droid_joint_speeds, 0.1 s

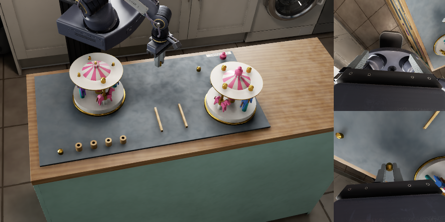R joints 22 22 16 107 -32 54 26, 427 -293 126, 1 1 -100, -22 -98 -1, 18. L joints -54 9 -6 84 -13 102 46, 304 55 423, 0 0 -100, 0 -100 0, 110. Torso joints 583. Base. Camera 919 -1418 1276, -24 60 -76, 90 42 6

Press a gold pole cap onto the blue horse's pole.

[0.67, -0.70, 0.12, 0.21, 0.37, 0.21, -2.08, 1.00, 0.00, 0.00, 0.00, 0.00, 0.00, 0.00, 0.00, 0.00, 0.000, 0.000, 0.000, 0.00]
